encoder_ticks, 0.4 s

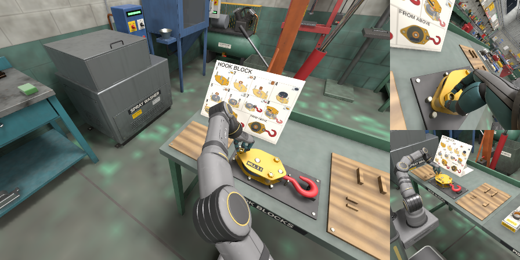R joints -80 59 -69 66 16 84 90, 470 268 66, 0 0 -100, 42 -91 0, 7, tips 12 26 104, 13 53 105, 5 38 52. Torso joints 483. Base. Camera 9 203 589, 61 38 -70, 53 -85 0
1143,2721,1267,2798,2235,3005,3069,7,12,26,104,13,53,105,5,38,52,483,0,0,2048

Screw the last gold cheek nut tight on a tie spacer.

1107,2698,1251,2849,2226,2946,3000,10,12,23,104,13,55,106,5,37,53,482,0,0,2048
